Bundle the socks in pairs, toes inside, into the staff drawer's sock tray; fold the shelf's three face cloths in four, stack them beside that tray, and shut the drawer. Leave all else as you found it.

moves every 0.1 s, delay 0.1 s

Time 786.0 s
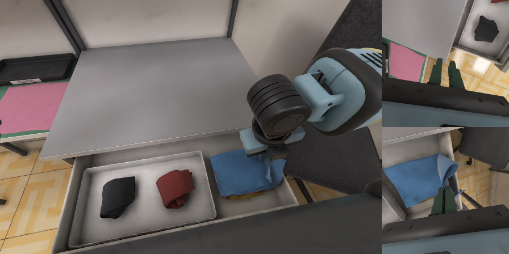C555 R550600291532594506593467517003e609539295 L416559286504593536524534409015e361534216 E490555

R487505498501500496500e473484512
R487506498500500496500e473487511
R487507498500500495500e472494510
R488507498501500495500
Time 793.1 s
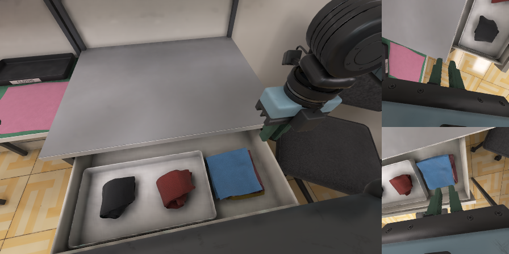C555 R545579293496600499598504518016e624528283 L416559286504593536524534409015e361534216 E490555

R516496504499500504500
R515497504500500504500
R515497504500500504500
R515497504499500504500
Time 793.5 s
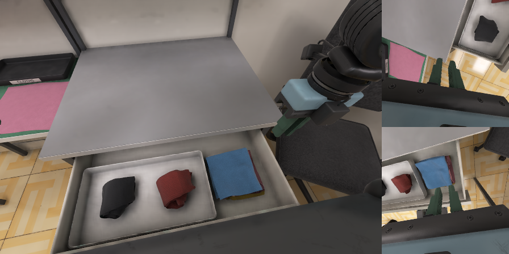C555 R552578295489599498598511518016e632531274 L416559286504593536524534409015e361534216 E490555

R514498504499500503500
R511499503499500502500
R508499502500500502500
hold
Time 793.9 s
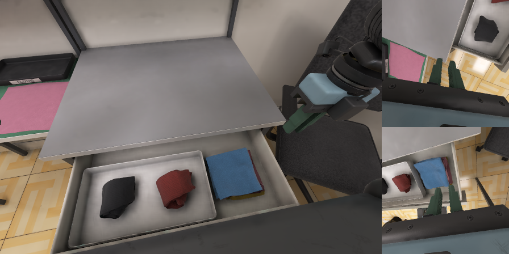C555 R558577297485599497597516518016e637533268 L416559286504593536524534409015e361534216 E490555

R501500500
hold
hold
B496500500
B484500500
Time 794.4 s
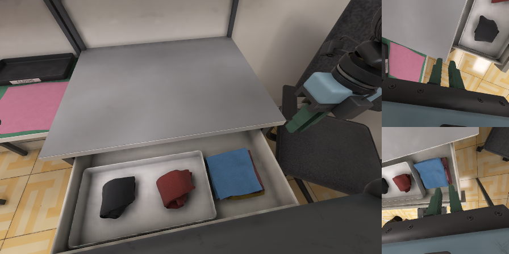C555 R559577297483599497597517518016e638534267 L416559286504593536524534409015e361534216 E490555

B468500500
B458500501
B459500501
B470500500
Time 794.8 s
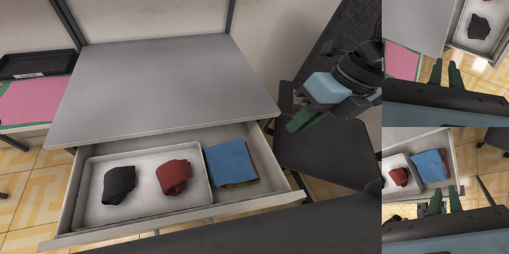C555 R559577297483599497597517518016e638534267 L416559286504593536523534409015e361534216 E490555

B487500500
hold
hold
hold
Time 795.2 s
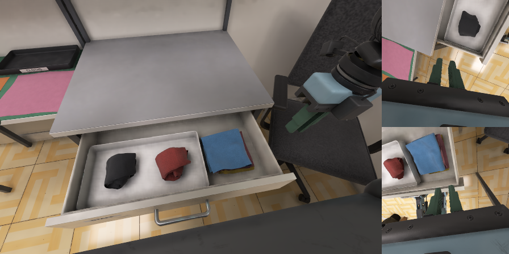C555 R559577297483599497597517518016e638534267 L416559286504593536524534409015e360534216 E490555

hold
hold
hold
E502501
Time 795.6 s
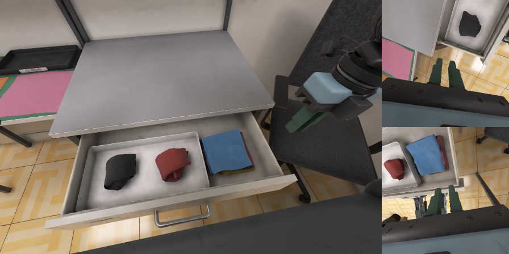C555 R559577297483599497597517518016e638534267 L416559286504593536524534409015e361534216 E490555

E515510
E532522
E543530
E536525
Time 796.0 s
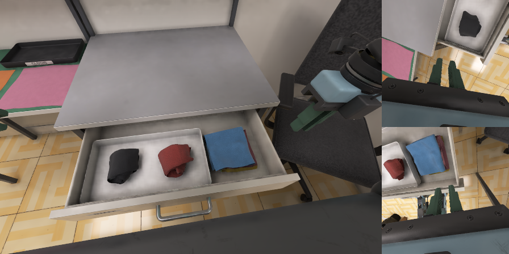C557 R562576294483599498598517513016e639533260 L419558290506593536519534408015e360533223 E493557

hold
hold
hold
hold
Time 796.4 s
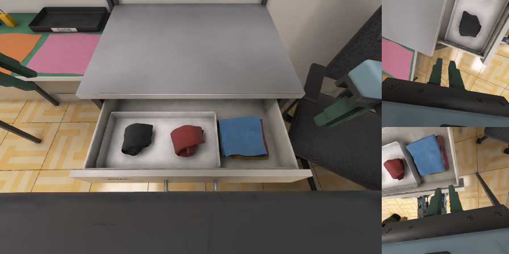C562 R570574288483599500599517501016e642531244 L427557301511593535507534406015e360532242 E500562

hold
hold
L505501497499500500500
L510503494498500500503
L516505491498501501500
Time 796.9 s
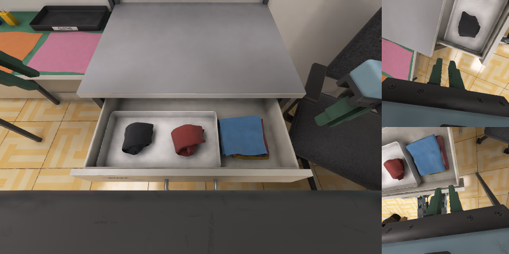C562 R570574288483599500599517501016e642531244 L429557301511594534507533406015e361532243 E500562

L520507489497501501500
L523508488496501501500
L525509486496501501500
L526510485496502501500
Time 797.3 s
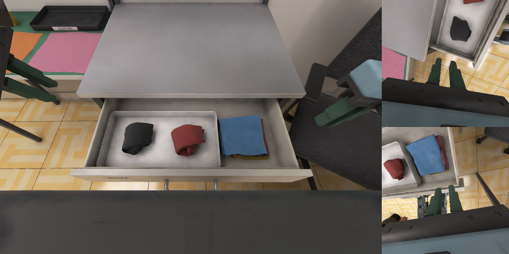C562 R570574288483599500599517501016e642531244 L437560296510595529505529404018e363531250 E500562

L525511485495502501503
L525511486495501501500
L525511486496501501500e515495523
L525511486496501501500
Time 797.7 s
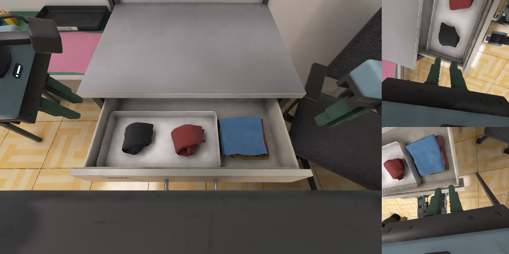C562 R570574288483599500599517501016e642531244 L448565289508597523503522403021e369530260 E500562

L524511486495501501503
L524512486495501501500
L524512486496502501500
L524512486496501501500
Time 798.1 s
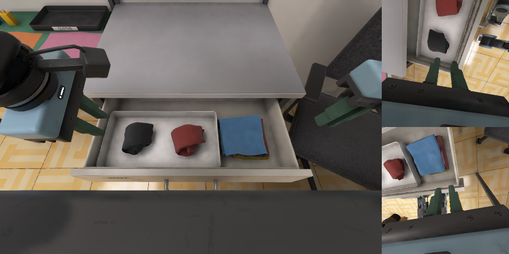C562 R570574288483599500599517501016e642531244 L459570283507598516501516401024e378529270 E500562

L524513486496500501500
L523514486497500501500
L523514487497500500503e525500518
L523514487497500500500e526500517
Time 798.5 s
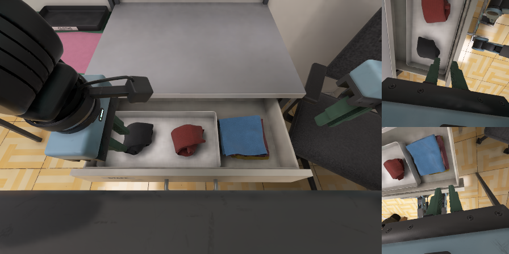C562 R570574288483599500599517501016e642531244 L469576277505599511500511401025e389530280 E500562

L523514487497500501500e528504518
L523515486496500501500
L522516487496500501500
L522516487497500501500
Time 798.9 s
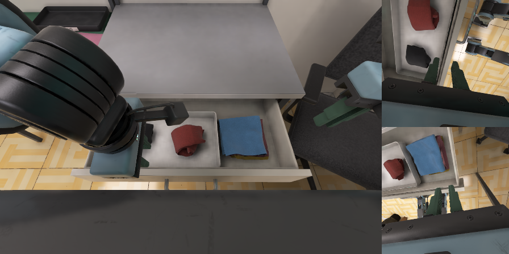C562 R570575288483599500599517501016e642531244 L479583272504600506501506400027e401532288 E500562

L522516487497500501500
L522517486497500501500
L521518487497500501503
L521518487497500500500
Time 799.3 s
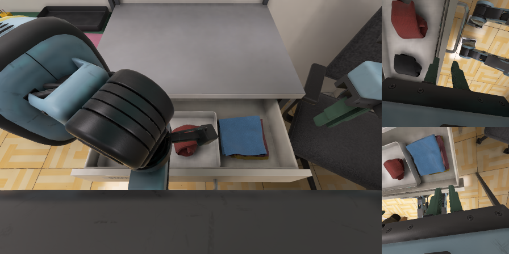C562 R570575288483599500599517501016e642531244 L489590266502600501500501400028e414537294 E500562

L521518487497500500500
L519517488497501501500
L517515490497500501500
L514512491
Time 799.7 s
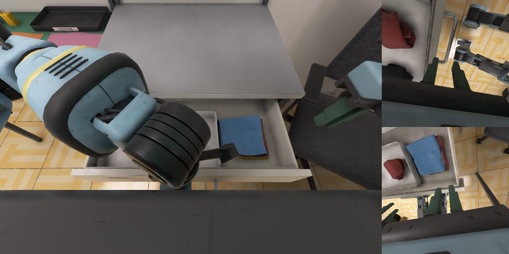C562 R570575288483599500599517501016e642531244 L497598261500600497500497400030e426542296 E500562

L510509494498500500500e514504501
L505505497
hold
hold
